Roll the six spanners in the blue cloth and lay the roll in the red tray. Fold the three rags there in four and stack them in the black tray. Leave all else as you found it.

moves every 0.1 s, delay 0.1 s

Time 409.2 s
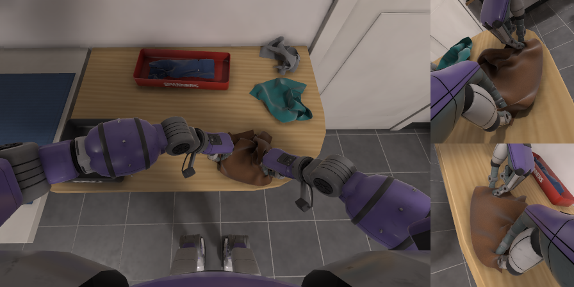C566 R538655300501600499430501571000t509541622i517552624m506545564r490543557e601578233 L501654313500600500405500469000t515461624i516445624m507456565r490458558e414581279 E500566

R501502500i501489495m500500499r500500499 L499502501t502486495m500500498
Lr500499498
Rt507513495i502489495
hold
Lm500499499
Rt507513496 Lr500500499
R501501500m500500499 L500501500
R501497501 L499497500
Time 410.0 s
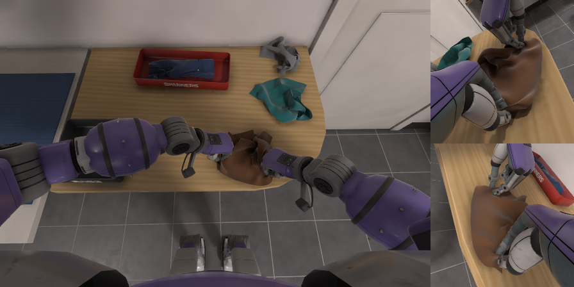C566 R538655300501600499430502571000t509541622i517552624m507545563r490543556e601578233 L501654313500600500405500469000t515461624i516446624m507454563r490457556e414581279 E500566

R501493502 L499493500t502485495
R500488504 L500487501
R500485505 L501485500t502485494
R501485506 L500485500i503514494
R501487506 L500488500
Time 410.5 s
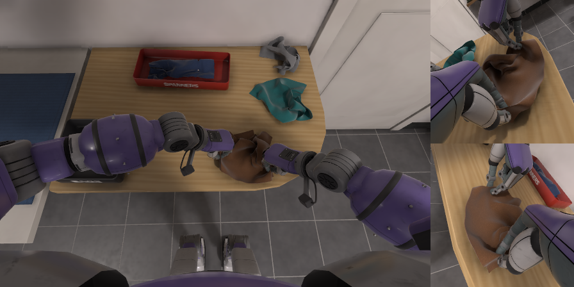C566 R539648302501600499430502571000t509541623i517552624m507545563r490543556e603576234 L501647313500600500405500469000t515460624i517445624m507454563r490457556e412579280 E500566

L500493500
hold
L500500499
R500500500
hold
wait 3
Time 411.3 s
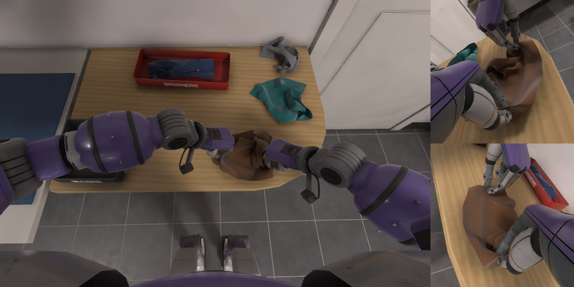C566 R539647303501600498430502571000t509541623i517552624m507545563r490543556e603575235 L501646313500600500405500469000t516460624i518445624m507455563r490457556e411579280 E500566

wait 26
R499493503 L498493502500499500500
R497484507501499500500 L495484504500498500500
R495474512501498501500 L492474507500496499500
R494469514500497501500 L490470508500494499500
R492466517500497500500 L488467510500493500500
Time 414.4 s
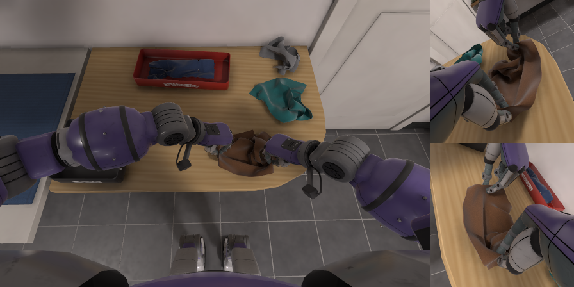C566 R537637308500600499428501569000t509541623i517552624m507545563r490543556e605573239 L498637315501600500407501463000t516460624i518445624m507455563r490457556e407575280 E500566

R490467517501497500500 L486468511500494500500
R489468517 L486468512500495500500
R488468518500498501500 L485468512499495500500
R486470518500498501500 L483470513499495500500
R484470519500498500500 L482471514500495500500
